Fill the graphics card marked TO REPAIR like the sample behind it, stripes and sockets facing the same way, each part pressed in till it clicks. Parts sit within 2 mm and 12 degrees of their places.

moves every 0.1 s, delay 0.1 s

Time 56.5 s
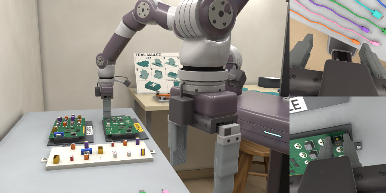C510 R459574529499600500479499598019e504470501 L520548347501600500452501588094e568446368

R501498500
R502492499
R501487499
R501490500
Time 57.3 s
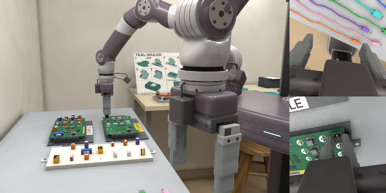C510 R459571529499600500479500598019e505468501 L520548347501600500452501588094e568446368

hold
hold
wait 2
R502502500500499500500
R502506500
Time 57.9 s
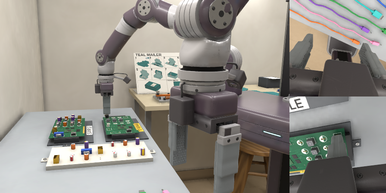C510 R459571529499600500479500598000e505469501 L520548347501600500452501588094e568446368

R501509500500499500500
R501511499
R501515499
hold
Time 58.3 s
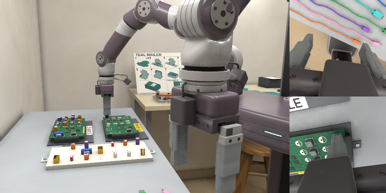C510 R459572529498600501478499598000e504470501 L521548346501600500452500588094e568445368

R500509500
R500502500
R501496500
R501491500
